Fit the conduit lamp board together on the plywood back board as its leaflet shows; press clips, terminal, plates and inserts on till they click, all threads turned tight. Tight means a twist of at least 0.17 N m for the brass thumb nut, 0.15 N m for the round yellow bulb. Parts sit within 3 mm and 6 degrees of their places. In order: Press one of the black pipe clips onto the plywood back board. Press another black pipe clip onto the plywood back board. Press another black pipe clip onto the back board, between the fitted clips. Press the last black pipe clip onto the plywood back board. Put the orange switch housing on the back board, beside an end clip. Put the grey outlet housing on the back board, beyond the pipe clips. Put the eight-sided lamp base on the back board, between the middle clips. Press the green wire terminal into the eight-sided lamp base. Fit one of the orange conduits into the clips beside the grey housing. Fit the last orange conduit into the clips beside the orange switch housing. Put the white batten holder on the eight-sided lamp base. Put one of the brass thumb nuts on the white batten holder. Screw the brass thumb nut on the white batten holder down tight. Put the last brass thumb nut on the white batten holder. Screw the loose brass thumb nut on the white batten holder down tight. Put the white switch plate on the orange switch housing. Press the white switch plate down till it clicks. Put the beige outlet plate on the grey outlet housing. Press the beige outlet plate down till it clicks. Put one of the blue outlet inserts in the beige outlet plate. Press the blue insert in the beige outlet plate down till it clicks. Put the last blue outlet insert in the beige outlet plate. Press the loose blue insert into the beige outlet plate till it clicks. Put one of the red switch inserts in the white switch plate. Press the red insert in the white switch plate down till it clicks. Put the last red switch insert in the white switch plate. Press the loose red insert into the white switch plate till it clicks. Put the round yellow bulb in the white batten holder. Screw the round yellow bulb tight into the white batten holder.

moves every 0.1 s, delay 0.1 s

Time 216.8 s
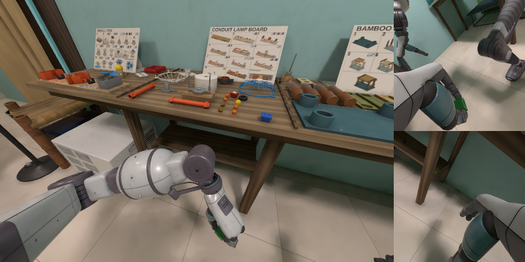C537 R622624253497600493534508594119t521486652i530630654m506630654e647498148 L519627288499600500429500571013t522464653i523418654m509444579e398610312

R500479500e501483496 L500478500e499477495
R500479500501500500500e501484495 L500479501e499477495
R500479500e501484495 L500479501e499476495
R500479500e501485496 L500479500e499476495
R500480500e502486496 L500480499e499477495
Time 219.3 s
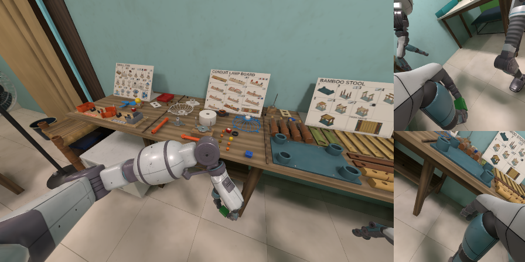C537 R629631272497600494534507594119t521486652i530630654m506630654e655517156 L526634307500600501429500571013t522464653i523418654m509444579e404610320

R500478500e500483498 L500478500e501479499
R500479501e500483498 L500479500e500479499
R501480500e500484499 L500480500e500480498
R500480500e500483498 L500480500e500480498
R500479500e500483498 L500479500e501479499
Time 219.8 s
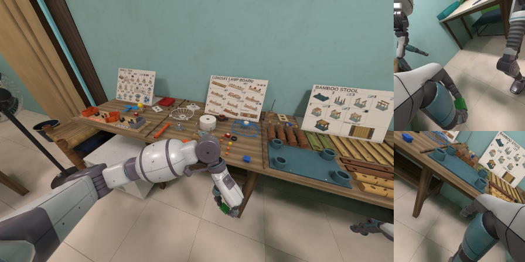C537 R630631275497600494534507594119t521486652i530630654m506630654e656519158 L527634310500600501429500571013t522464653i523418654m509444579e405611321

R500480500e500484498 L500480500e500480498
R500479500e500484498 L500479500e500480498
R500480500e500485498 L500480500e500480498
R500483500e501487498 L500483500e500481497
R499486500499500500500e501490499 L500487500e499482495
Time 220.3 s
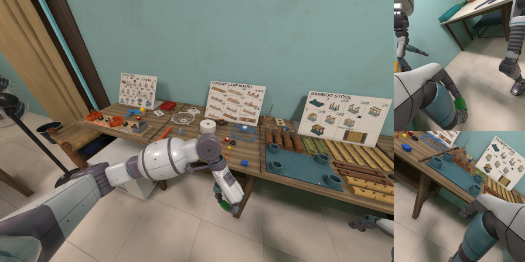C537 R631632278497600494534507594119t521486652i530630654m506630654e657522159 L528635313500600501429500571013t522464653i523418654m509444579e406611323

R500490499e501492499 L500490500e499485495
R500494499 L500493499e500491497
L500497499499500500500e500497498
Le501500499
hold
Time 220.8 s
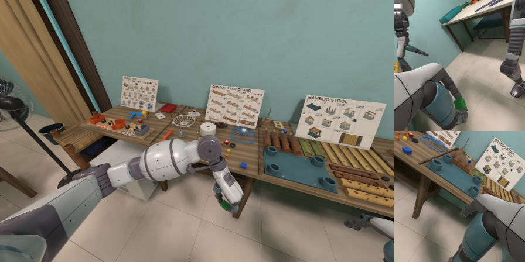C537 R631635279497600493534508594119t521486652i530630654m506630654e658526161 L529638314500600500429500571013t522464653i523418654m509444579e406613323

hold
R500496500 L500497501
R501490501e499490500 L500491501e501494499
R501483501501500500500e500485499 L500483501501500500500e502486497
R500476501e499482496 L500475501e502478496
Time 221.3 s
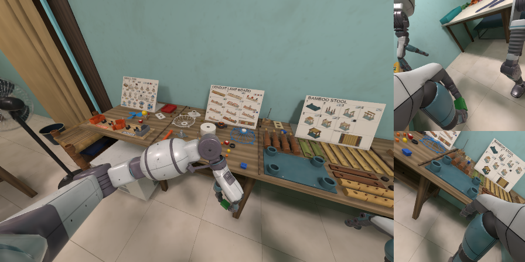C537 R632634280497600493534507594119t521486652i530630654m506630654e658525161 L529637315500600500429500571013t522464653i523418654m509444579e407613323

R500471501e499480495 L500471501501500500500e502475497
R500470501501500500500e499480495 L500470501e502474497
R500475501e499486494 L500475500e501474496
R500478500e500491494 L501478500501500500500e500474495
R500478500e499492494 L501479500e500474494
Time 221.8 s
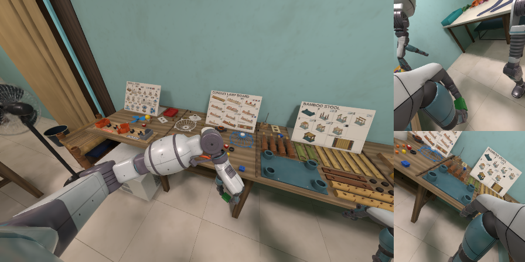C537 R634633286497600495534506594119t521486652i530630654m506630654e659530165 L531636322500600501429499571013t522464653i523418654m509444579e410615328

R501478500e499493493 L500478500e499474493
R500480500e499496493 L499480500e499475491
R499482499e498499493 L500481500e499475490
R500485499499500500500e498503492 L500485499499500500500e500476488
R499492498e497510493 L499493497e499481486
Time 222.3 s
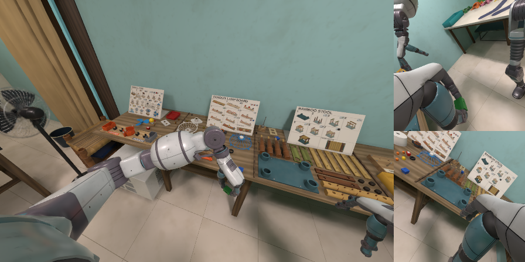C537 R638637298497600494534506594119t521486652i530630654m506630654e662543171 L536640333500600502429499571013t522464653i523418654m509444579e414614333

R499502497498500500500 L499502497498500501500e499494489
R499503499 L499504498
hold
hold
hold
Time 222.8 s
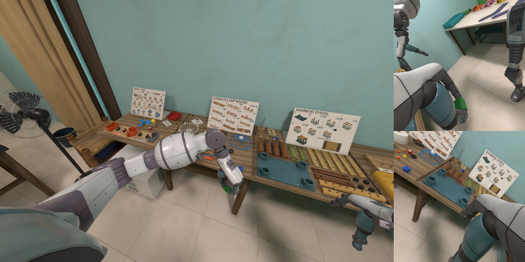C537 R639641300497600492534508594119t521486652i530630654m506630654e663549173 L536644335500600500429500571013t522464653i523418654m509444579e415615333

hold
Le496489506
Le492477513
Le491471516
Le491472515
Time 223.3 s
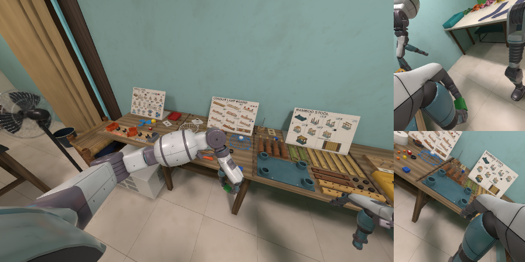C537 R639641300497600492534508594119t521486652i530630654m506630654e663549174 L536644335499600500429499571013t523464653i523418654m509444579e413608338

Le492471514
L501498500e494471514
Le495471513
Le495472512
Le496471511
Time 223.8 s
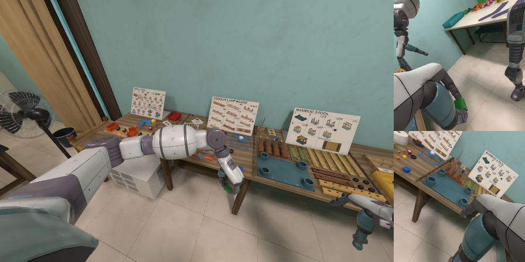C537 R639641300497600493534508594119t521486652i530630654m506630654e663549174 L536644335499600500429499571013t523464653i523418654m509444579e410592346

Le498472510
Le498472510
Le499472510
Le501472509
Le502471508
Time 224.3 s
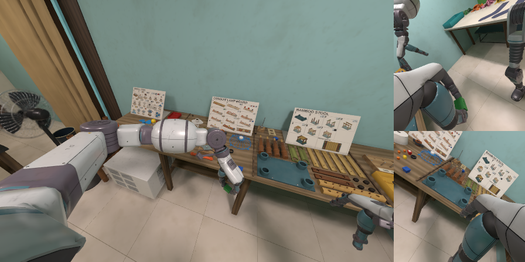C537 R639641300497600492534508594119t521486652i530630654m506630654e663549174 L536644335499600500429499571013t523464653i523418654m509444579e410579350

Le502473507
hold
hold
hold
R500499501
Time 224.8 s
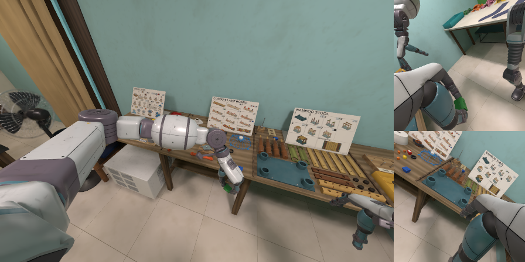C537 R639641300497600493534508594119t521486652i530630654m506630654e663549174 L536644335499600500429500571013t523464653i523418654m509444579e411570353

hold
hold
B502502500
B506506500
B511512500
B517517500
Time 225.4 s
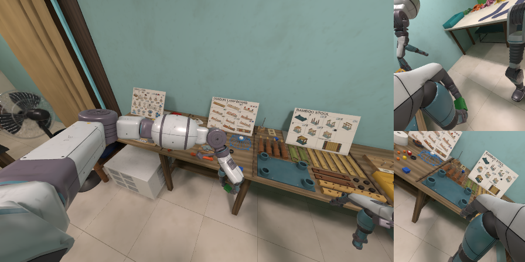C537 R639641301497600493534508594119t521486652i530630654m506630654e662550176 L536644336499600500429499571013t523464653i523418654m509444579e410570355

B521522500
B525526500
Lt501484496 B529530500
B531533500
B533534500
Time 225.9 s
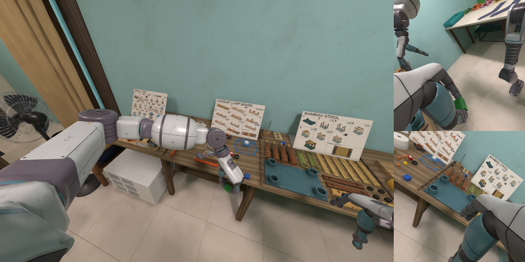C537 R639641300497600493534508594119t521486652i530630654m506630654e662550176 L536644335499600500429500571013t522465653i523418654m509444579e409570356

B534535499
B534536499
B534536500
B533534500
B531532500
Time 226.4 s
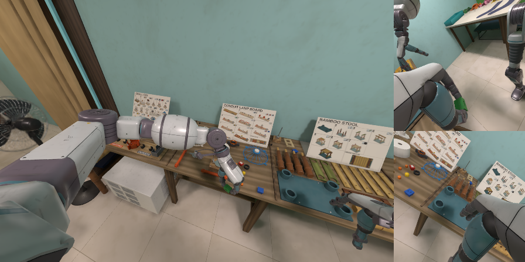C537 R639641300497600493534508594119t521486652i530630654m506630654e662550176 L536644335499600500429500571013t522465653i523418654m509444579e410570355

B528529500
B525526500
B521522500
B517517500
B512512500
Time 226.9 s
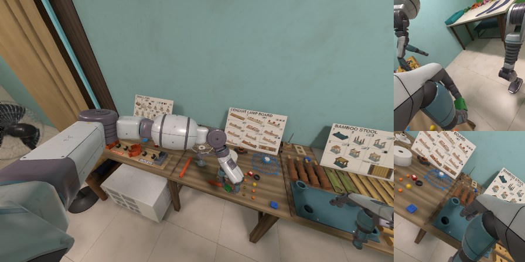C537 R639641300497600492534508594119t521486652i530630654m506630654e663550174 L536644335499600499429500571013t522465653i523418654m509444579e411570353

B507507500
hold
hold
L497500502504498500500
L492501508508495500500
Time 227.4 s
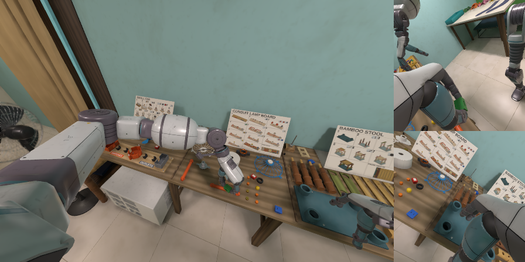C537 R639641300497600493534508594119t521486652i530630654m506630654e663550174 L536644336499600500429499570013t522465653i523418654m509444579e410569353

L488502514511492499500
L485503516514491498500
L484504515515491498500
L485503515515490497500
L485503515515490497500
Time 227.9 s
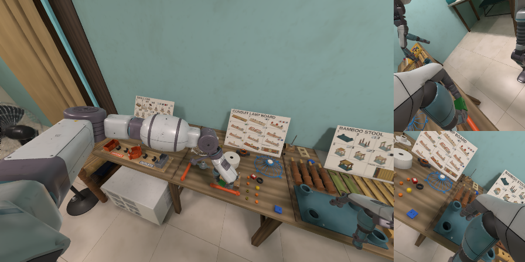C537 R639641300497600493534508594119t521486652i530630654m506630654e663549174 L529646344500597524419486556013t522465653i523418654m509444579e399565349

L485504515516491497500e479499490
L485504516516491496500e479503488
L484504516515491495500e477509486
L484505516515492494500e477513485
L485505516516492494500
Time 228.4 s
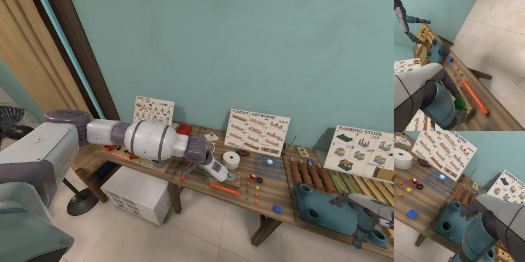C537 R639641300497600493534508594119t521486652i530630654m506630654e663550174 L522648353500588547410479538013t522465653i523418654m509444579e390567344

L485504517516492494500
L484505517516492494500t503483496
L484505516516493493500
L484505517516493492500
L484506517516494492500
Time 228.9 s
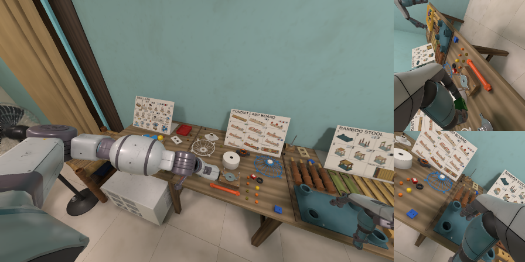C537 R639641300497600493534508594119t521486652i530630654m506630654e663549174 L513649364501569572403484516013t523465653i523418654m509444579e376578332

L484508517517494492500
L485510516517494492500
L485514515516495492500e489522479
L486520515513497493500
L488527513509498495500
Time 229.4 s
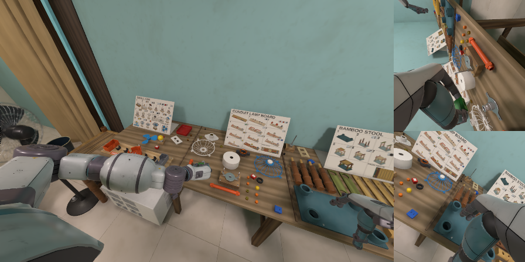C537 R639641300497600493534508594119t521486652i530630654m506630654e663549174 L506653374501548587400495503013t523465653i523418654m509444579e370588323

L492536509505499498500
L496540505
L498537502501500500500e507517496
L500530500
L500523499
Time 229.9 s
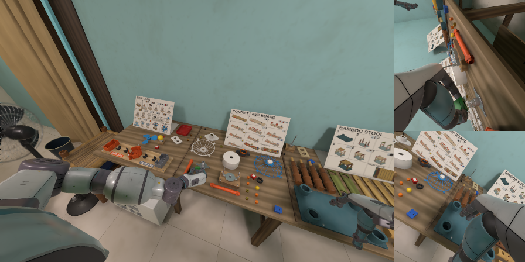C537 R639641300497600493534508594119t521486652i530630654m506630654e663549174 L502670378501541591400500501013t523465653i523418654m509444579e371598318

L500519499
L500517500
L500515500
L499510500t500483495
hold
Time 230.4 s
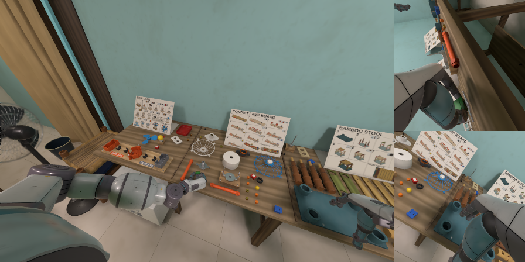C537 R639641300497600493534508594119t521486652i530630654m506630654e663550174 L502681378501541591400500501013t523465653i523418654m509444579e374604316

hold
hold
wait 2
L500500501
hold
hold
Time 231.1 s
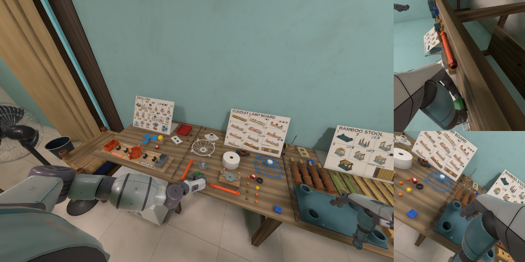C537 R639641300497600493534508594119t521486652i530630654m506630654e663550174 L502682378501541591400500501013t522465653i523418654m509444579e374604316

hold
L500502500502500500500
L500505500504500500500
L500507499504500500500
L500506499504500500500
L500504500503500500500
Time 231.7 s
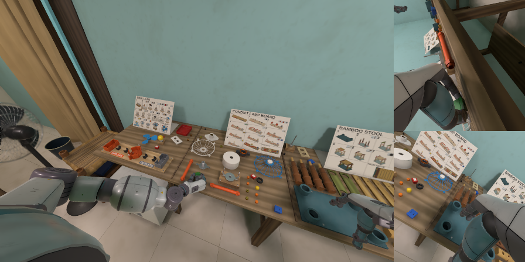C537 R639641300497600493534508594119t521486652i530630654m506630654e663549174 L502683378501536593400500502013t522465653i523418654m509444579e375608314

L500501500
hold
Lt502483496
Lt502487497i502514497
Lt501496499i501505499
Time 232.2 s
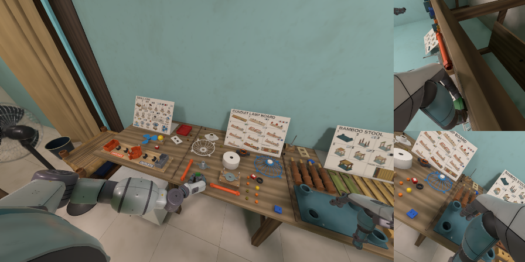C537 R639641300497600493534508594119t521486652i530630654m506630654e663549174 L502684378501534594400500501013t522465653i523418654m509444579e375608314

Lt499500500i500499500
Lt500501500
Li500499500
Lt500501500
Lt500503500i500498500
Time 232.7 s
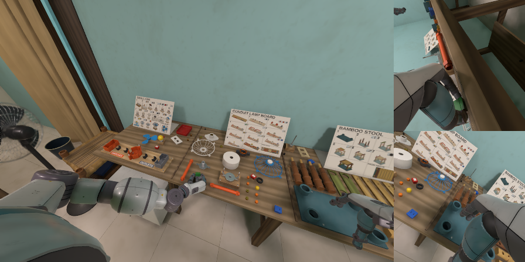C537 R639641300497600493534508594119t521486652i530630654m506630654e663550174 L502684378501534594400500502016t522467653i523416655m509444579e375608314

Lt500507500i499494500m500501504
Lm500500507
Lt500504500i499497500m500500507
Lm500500507
Lm500501506
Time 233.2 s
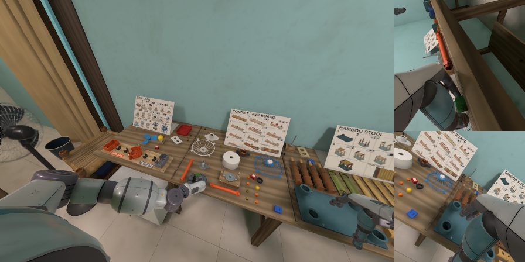C537 R639641300497600493534508594119t521486652i530630654m506630654e663550174 L502684378501534594400500502025t522473653i522410655m509445585e375608314

Lm500501505
Lm500500503
Lm500500502
hold
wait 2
L500490500t500501500i500499500e498493504
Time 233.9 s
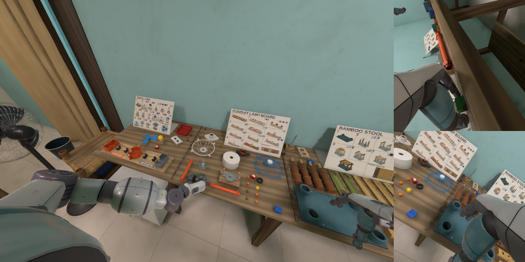C537 R639641300497600493534508594119t521486652i530630654m506630654e663549174 L502684378501534594400500502025t522474653i522410655m509446592e375608314

L500480500e495488505
L500473501e493486504
L500472500e493486503
L500468500e492484504
L500468500e492484504
